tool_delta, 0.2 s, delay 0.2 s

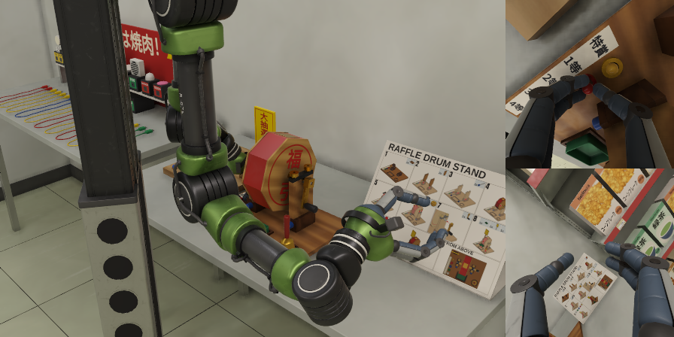R 274 485 812, 92 4 39, 24 71 -66, 42, tips 0 -30 145, 12 29 147, -12 29 147. L -65 865 1622, 5 100 -5, 100 -5 6, 6, tips 0 12 145, 12 -9 146, -12 -12 146. Base. Camera 905, -1 43 90, 100 3 0

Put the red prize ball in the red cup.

R500500500500500500499t500500500i500500500m500501500 L500500501500500500497t500500500i500500500m500501499 B500500500
